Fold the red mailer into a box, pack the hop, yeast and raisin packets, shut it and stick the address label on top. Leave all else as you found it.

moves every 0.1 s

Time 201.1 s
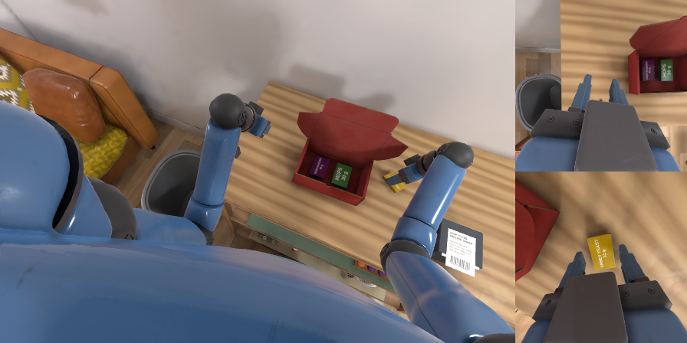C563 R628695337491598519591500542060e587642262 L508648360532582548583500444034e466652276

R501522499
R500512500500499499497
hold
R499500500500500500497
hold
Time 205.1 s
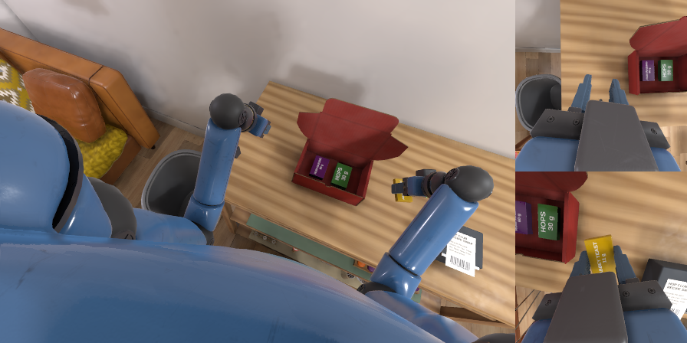C563 R615669317502594534600500493044e572652240 L508648360532582548583500444034e465652276

B491502495
B476506488
B463509481
B460509480
B468507484
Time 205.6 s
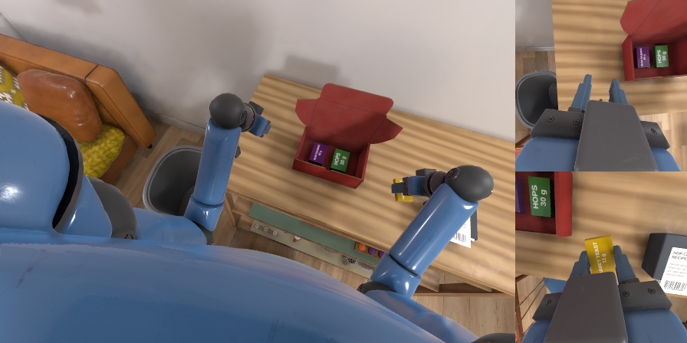C563 R615669317503594534600500493044e573652244 L508648360532582548583500444034e467652279

B484503492
hold
hold
hold
hold
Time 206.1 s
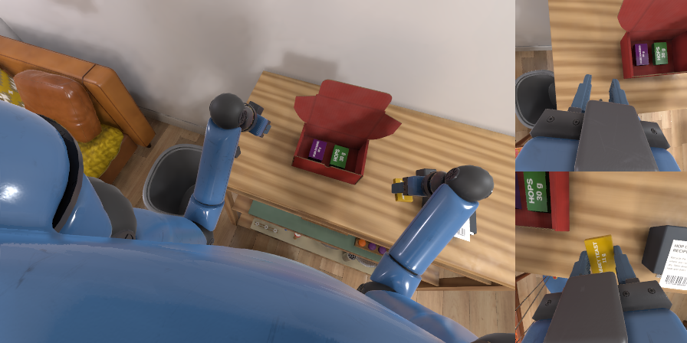C564 R614670316502594533600500493044e571652238 L508649359531582547583500444034e464652274

hold
hold
hold
hold
hold
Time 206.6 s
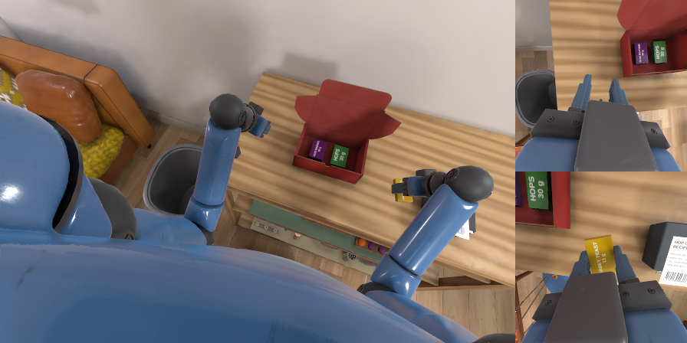C563 R615669317502594534600500493044e572652240 L508648360532582548583500444034e466652276

R488502518498503501500 L511495508488491489497
R475503534497506501500 L522488515477481477500
R470505542497507501500 L526486520471478474500
R471506544496507501500 L526487520469479476500
R471505543496507501500 L526487520468479478500
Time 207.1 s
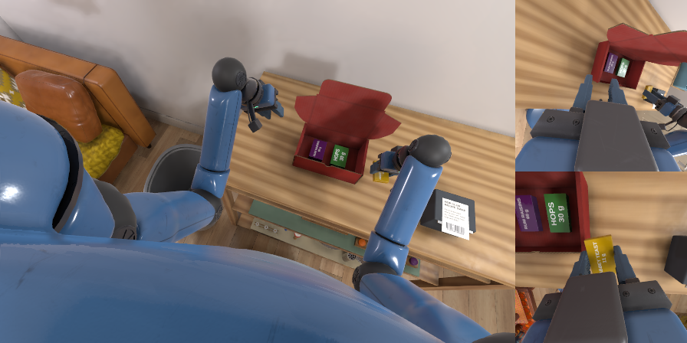C563 R602672336504596527598501482044e572649251 L520642368552582523585450487031e470646294

R471505541497507501500 L526487519467479480500
R471504541497507501500 L526486518466479482500
R471504541497507501500 L526485518464479483500
R472505542497506500500 L526487519463481485500
R473507539498506500500 L526487519462482487500
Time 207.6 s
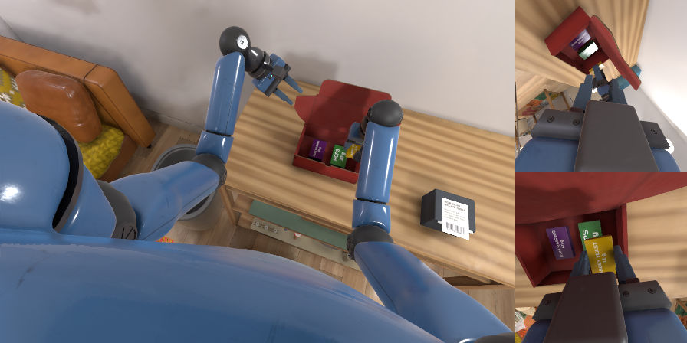C563 R587675357506598521596500471044e569642270 L533636378571570498562439550031e473636313

R484516524499504500500 L526487519461484489500
R495527507 L526487519460485490500
R500533499 L527486518459487492500
R501532498 L525487516461489494500
R501526499 L515492510476493497500
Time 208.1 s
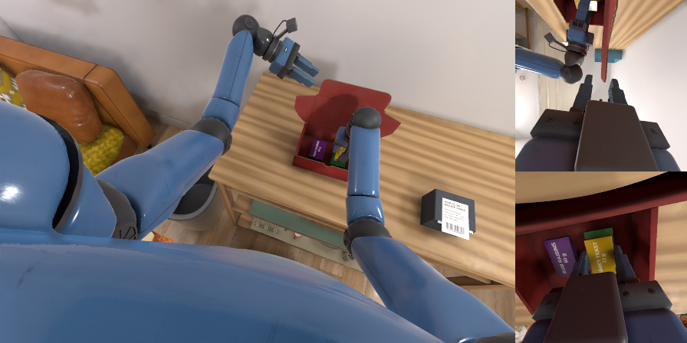C563 R583689363507598519594500467044e567640273 L547629388585545473535488593031e477620329

R500519499 L505498504492497499500
R500509499
R500501500500500500513
hold
hold
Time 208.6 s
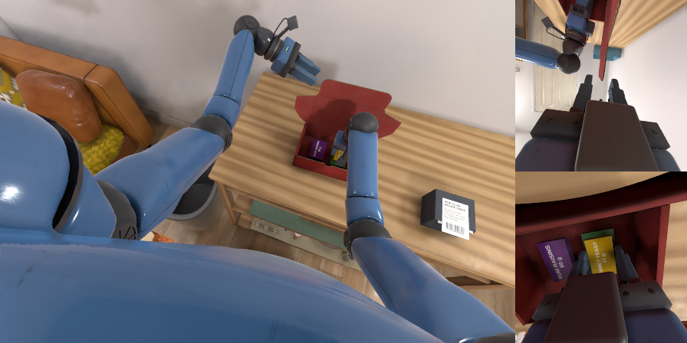C563 R583694363507598519594500467055e567640273 L548628389586542473533494594031e477619330

hold
R500498499
R500490499
R500479500
R500464501 L500500499
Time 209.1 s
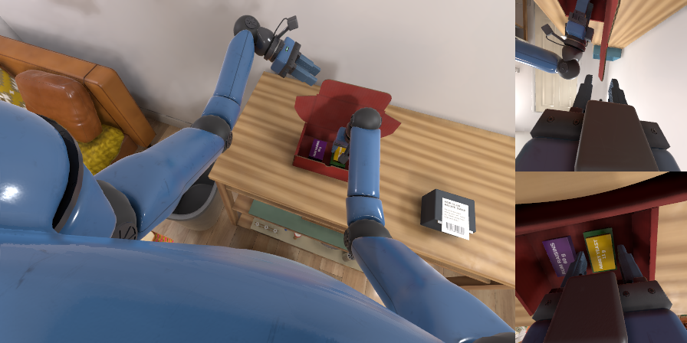C563 R583687363507598519594500467057e567640273 L548628389586542473533494594031e477619330

R501456498500498501497
R507468488500485504500
R514487477500472506500
R518497472501466507500
R519497471503465508500
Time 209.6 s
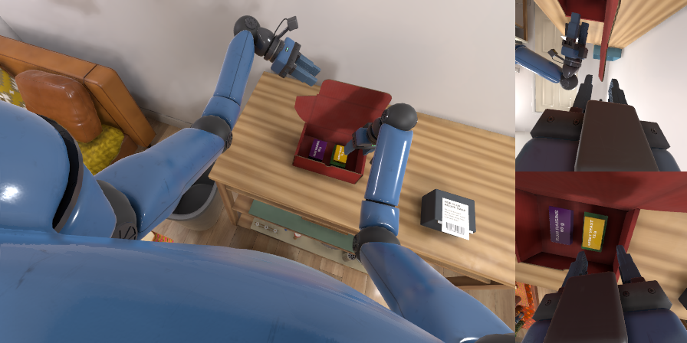C563 R589676353490597520599509508054e572642269 L548628389586542473533494594031e477619330

R518497471505465508500
R517497472507465507500
R517498473509466507500
R516497476510467507500
R508497490512467507500
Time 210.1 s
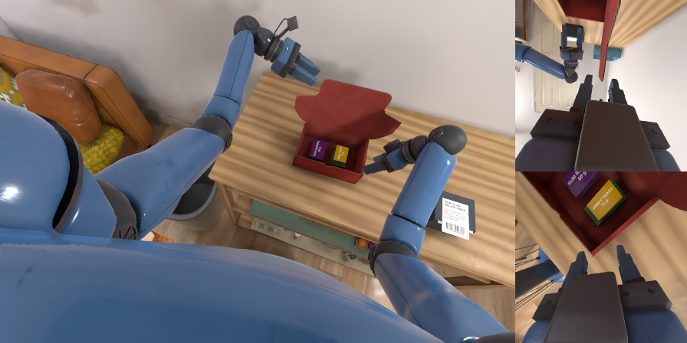C563 R598674340463591520572514568054e581644261 L548628389586542473533494594031e477619330

R499497508514467507500
R492498521516469507500
R488499525516472507500
R491499517510483504500
R497499506504494501500
